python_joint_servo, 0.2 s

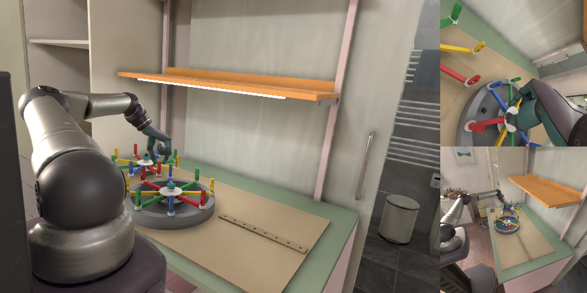R joints -67 79 -77 53 35 78 52, 595 309 145, -19 -23 -96, 80 -60 -1, 8, tips 15 29 124, 16 61 125, 6 44 74, -10 40 66, -21 39 59. Torso joints 725. Base. Camera -179 -339 483, 86 45 -26, 48 -87 8
arm.servo_j([-1.164, 1.375, -1.350, 0.919, 0.602, 1.354, 0.912])
arm.gripper.move(0.008)
arm.move_thumb(0.015, 0.029, 0.124)
arm.move_index(0.016, 0.061, 0.125)
arm.move_middle(0.006, 0.044, 0.074)
arm.move_ring(-0.010, 0.040, 0.066)
arm.move_little(-0.021, 0.039, 0.059)
torso.move(0.725)
base.move(0.000, 0.000, 0.000)

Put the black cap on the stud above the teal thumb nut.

arm.servo_j([-0.963, 1.481, -1.333, 0.496, 0.604, 1.651, 1.187])
arm.gripper.move(0.000)
arm.move_thumb(0.016, 0.034, 0.123)
arm.move_index(0.016, 0.058, 0.124)
arm.move_middle(0.006, 0.044, 0.072)
arm.move_ring(-0.010, 0.040, 0.064)
arm.move_little(-0.021, 0.039, 0.058)
